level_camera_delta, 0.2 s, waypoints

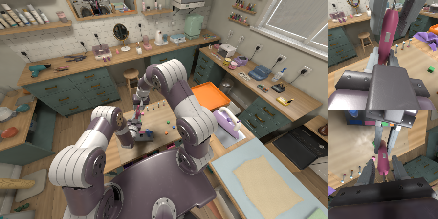R -174 603 446, -32 95 2, -92 -31 -26, 44. L -192 666 432, 7 20 98, 96 25 -12, 26. Base. Camera 868, 0 81 58, 100 0 0

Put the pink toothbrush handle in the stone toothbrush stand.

R498509498500501500460 L500500500500500500474 B500500500
